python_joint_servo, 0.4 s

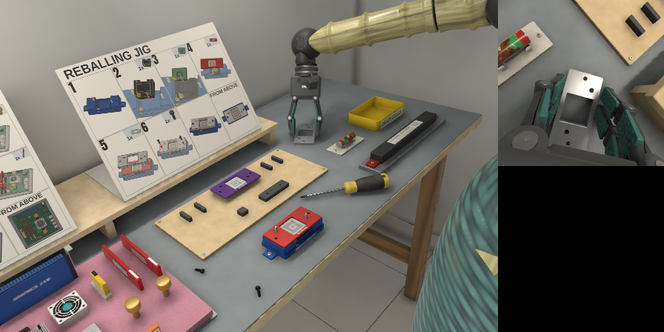R joints 116 47 51 81 134 81 -110, 795 -339 26, -25 31 -92, 76 65 1, 55. Torso joints 464. Camera 32 380 570, 70 -48 -53, -60 -79 -9
arm.servo_j([2.022, 0.816, 0.894, 1.421, 2.334, 1.416, -1.918])
arm.gripper.move(0.055)
torso.move(0.464)

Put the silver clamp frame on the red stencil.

arm.servo_j([2.106, 0.848, 0.894, 1.578, 2.342, 1.360, -1.720])
arm.gripper.move(0.045)
